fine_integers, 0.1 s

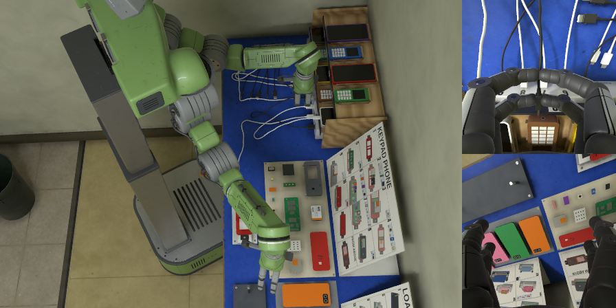R 100 -602 1006, 0 0 -100, 70 71 0, 126, tips 18 -74 147, 18 74 147, -18 74 147, -18 -74 147. L 504 -96 909, -3 2 -100, 46 89 0, 0, tips 18 6 131, 18 -7 131, -18 -10 130, -18 10 130. Base. Camera -124 -968 2527, 17 44 -88, 88 -47 -6
9960,-60154,100602,11931,29060,-30,12610,1842,-7386,14666,1842,7369,14672,-1842,7369,14672,-1842,-7368,14672,50357,-9608,90855,-7406,-30156,-178,0,1830,632,13065,1842,-703,13087,-1842,-998,12997,-1842,1014,13002,0,0,0

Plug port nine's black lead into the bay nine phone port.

9837,-60107,100642,11926,29046,-37,12610,1842,-7381,14669,1842,7362,14674,-1842,7362,14674,-1842,-7362,14674,50617,-9836,90942,-7409,-30249,-133,0,1830,-455,12344,1842,1003,11964,-1842,575,12065,-1842,-501,12079,13,-1,-5
